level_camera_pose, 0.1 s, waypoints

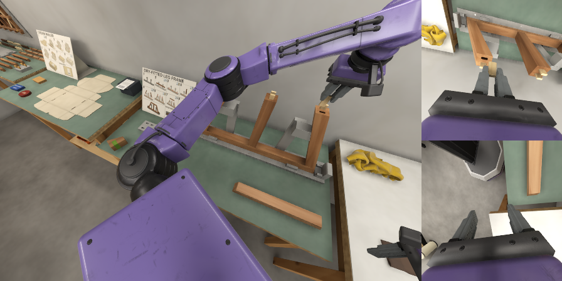R 418 461 -57, -23 97 -12, 38 20 90, 68. L 377 278 377, 14 95 27, -91 2 40, 18. Base. Head 52 54. Camera 743, 0 81 59, 100 0 0
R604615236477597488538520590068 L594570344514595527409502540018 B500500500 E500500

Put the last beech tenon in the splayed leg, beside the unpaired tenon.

R604615236476597489538520590068 L602576345514594531409499542000 E498500
